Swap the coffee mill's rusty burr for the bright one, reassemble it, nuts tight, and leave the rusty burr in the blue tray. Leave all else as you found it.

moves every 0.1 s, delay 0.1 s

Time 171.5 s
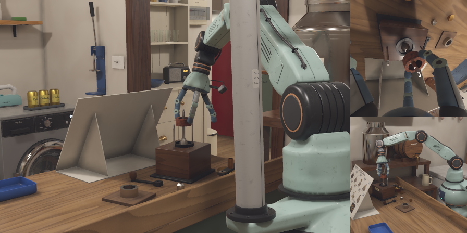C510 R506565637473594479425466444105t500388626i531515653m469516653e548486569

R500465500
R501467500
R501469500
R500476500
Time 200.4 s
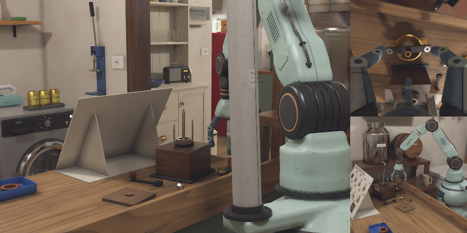C510 R538586612500600500411500455105t500439647i552530647m448530647e554464550

hold
hold
R500500500
R500501500
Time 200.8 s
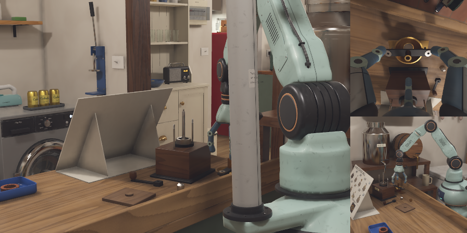C510 R539589612500600500413500452105t500439647i552530647m448530647e553465552

R500507500
R500514500
R500520501
R499523501
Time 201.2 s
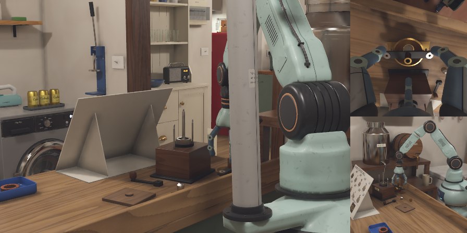C510 R539593612500600500412500452105t500439647i552530647m448530647e553467554

R499525500
R500525500500500500500
R500520500
R500513500
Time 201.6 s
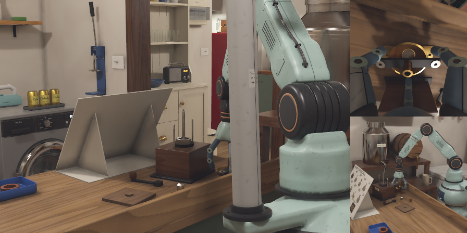C510 R539604612500600500412500452105t500439647i552530647m448530647e551472559

R500506500
hold
hold
hold
Rt500515500i490494500m509495500
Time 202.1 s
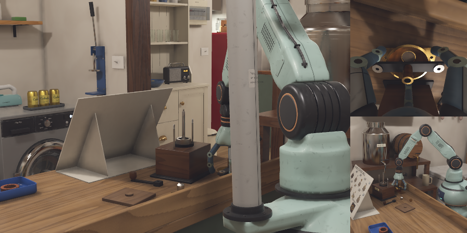C510 R539606612500600500412500452105t500439647i552530647m448530647e551474561

hold
Ri490494500m509495500
Rt500492500i496498500m503498500
Ri496498500m504498500
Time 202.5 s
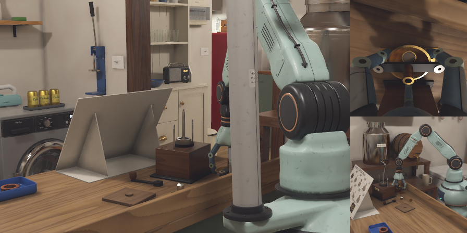C510 R539606612500600500412500452082t500451647i542524647m457525647e551474561

Rt500496499m503498499
Rt500506499i491495498m508495498
R500500500t500512499i486492497m513493497
Ri486492497m513493498
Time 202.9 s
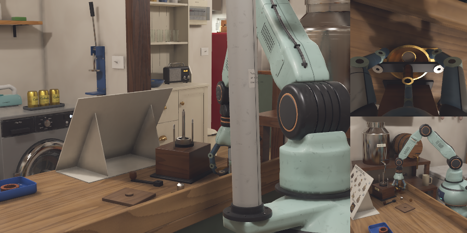C510 R538607612500600500412500452080t500448646i540522646m460522646e551474561

hold
R500497500
R500494500
R500492500i487494498
R500492500
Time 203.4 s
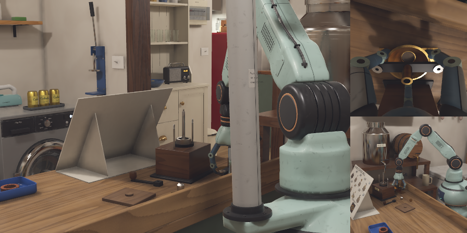C510 R538606612500600500412500452077t500449646i539521646m461521646e551474561

R500492500
hold
hold
hold
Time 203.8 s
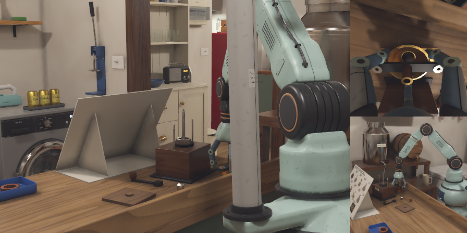C510 R538603612500600500412500452077t500449646i539521646m461521646e551472560

R499491501
R497482502
R492473504
R487468507
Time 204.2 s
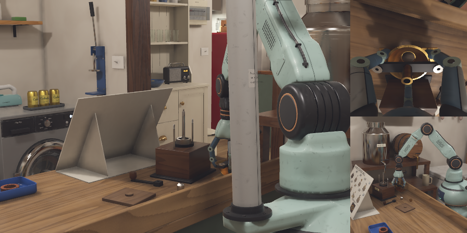C510 R538600613500600500412500452077t500449646i539521646m461521646e552471558

R484462510
R483458511499500500500
R482457512
R481457512
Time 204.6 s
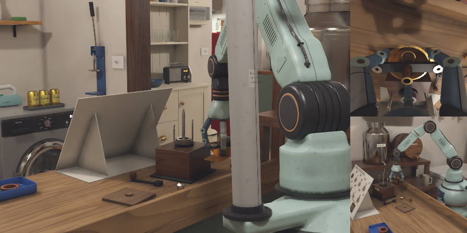C510 R531584617500600500412500452077t500449646i539521646m461521646e551466552

R481457511
R482457511
R482457511
R481458511500501500500
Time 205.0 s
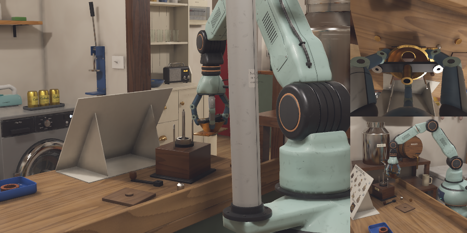C510 R523566622500600500413500452077t500449646i539521646m461521646e549464549

R481460512
R481463513
R476473515
R472483517
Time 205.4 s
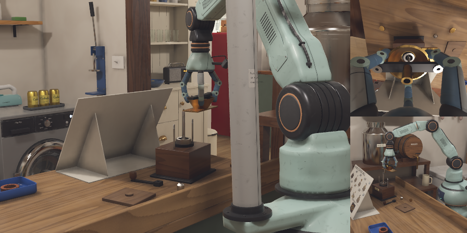C510 R515549627500600499412500452077t500449646i539521646m461521646e547465549

R474494516i487495498m512495498
R480501512
R489507507
R496510502
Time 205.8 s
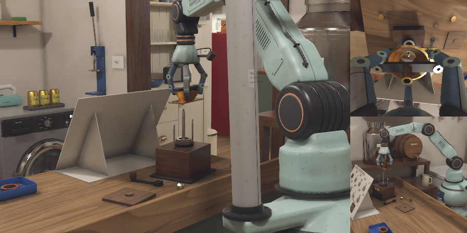C510 R504546634500600499412500452077t500449646i539522646m461521646e541472556

R499506500
hold
hold
hold
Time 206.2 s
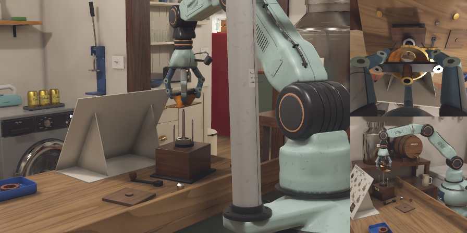C510 R503549634500600499412500452077t500449646i539522647m461521646e540474557

R500506499500501500500
R499513499
R499517499
R500518500
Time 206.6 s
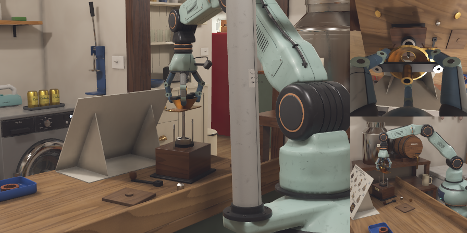C510 R502553634500600499412500453077t500449646i538522647m461521646e540474557

R500516500
R500512499
R500506499
hold
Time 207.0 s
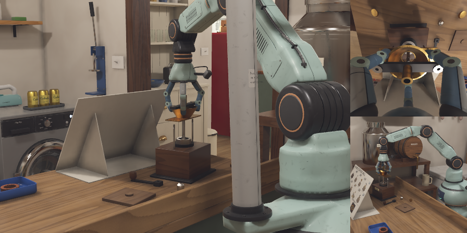C510 R502560634500600499412500453077t500449646i538522647m461521646e539476558

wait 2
R500500500
R500503499
R500505499
R500504500
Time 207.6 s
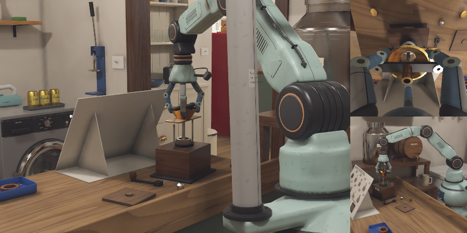C510 R502561634500600499412500453077t500449646i538522647m461521646e539476559

R500504500m513496498
R501504500
hold
hold
